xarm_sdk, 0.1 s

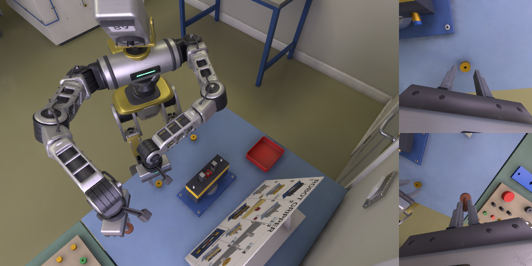R 588 -245 193, 0 0 -100, 90 -44 0, 11. L 428 -104 50, 0 0 -100, 3 -100 0, 40. Base. Camera 887 -154 965, -52 26 -81, 44 90 0
right.set_servo_cartesian([588.4, -244.6, 193.2, 179.8, 0.1, 63.6])
right.set_gripper_position(85)
left.set_servo_cartesian([427.5, -103.7, 50.3, -180.0, 0.1, 1.7])
left.set_gripper_position(308)
base.move(0.0, 0.0, 0.0)

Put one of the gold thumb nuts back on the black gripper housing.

right.set_servo_cartesian([588.2, -244.5, 193.8, 179.7, 0.1, 63.7])
right.set_gripper_position(47)
left.set_servo_cartesian([427.1, -102.7, 36.4, -180.0, 0.1, 1.6])
base.move(-0.2, 0.0, 0.0)
